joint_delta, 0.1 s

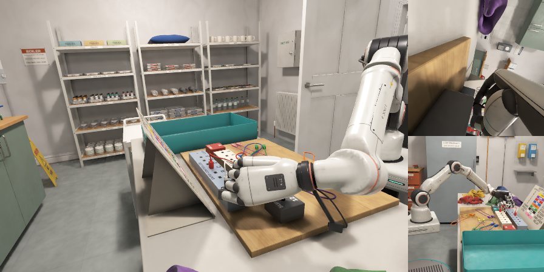R joints -14 46 80 117 -82 -104, 770 -103 69, -16 -91 -39, 97 -21 8, 0, tips 21 57 154, 26 82 157, 9 64 89, -14 62 79, -31 59 72. Torso joints 390. Base. Camera 1134 312 388, -53 -80 -29, -82 57 -6

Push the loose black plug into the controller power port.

R501497502503502495500t506521488i505480488m500500500r500500500l501500500 B500500500
